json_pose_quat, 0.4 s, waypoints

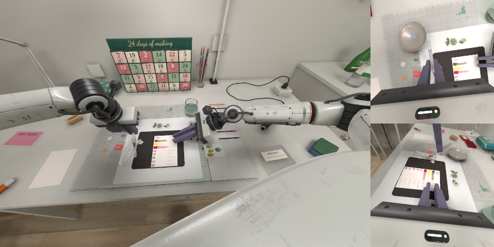R 447 -112 26, 30 77 -56, 93 -36 0, 14. L 523 52 69, 32 -11 -94, -32 -95 0, 12. Base. Head -22 49. Camera 142 -30 482, 61 -25 -75, -38 -92 0
{"right": {"position": [0.447, -0.112, 0.026], "rotation": [0.264, -0.728, -0.501, -0.386], "gripper": 0.014}, "left": {"position": [0.523, 0.052, 0.069], "rotation": [0.029, 0.972, -0.161, 0.171], "gripper": 0.012}, "base": [0.000, 0.000, 0.000], "head": [-0.391, 0.851]}

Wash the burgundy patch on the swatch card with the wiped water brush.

{"right": {"position": [0.446, -0.112, 0.024], "rotation": [0.263, -0.730, -0.502, -0.383]}, "left": {"position": [0.533, 0.078, 0.069], "gripper": 0.009}}
